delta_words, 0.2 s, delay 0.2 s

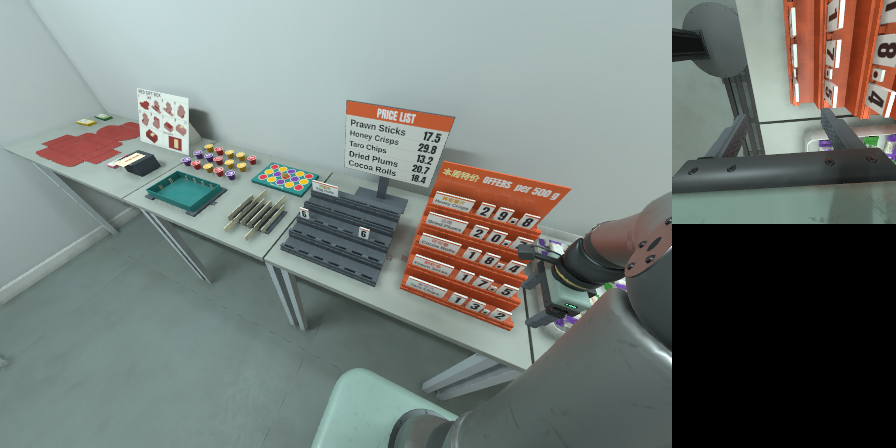R 452 505 221, 1 100 1, 42 -1 91, 88. Base. Camera 684, 0 73 68, 100 0 0

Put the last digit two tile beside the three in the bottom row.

R left 10 up 42 near 22 tipaway 0 open 22 B500500500
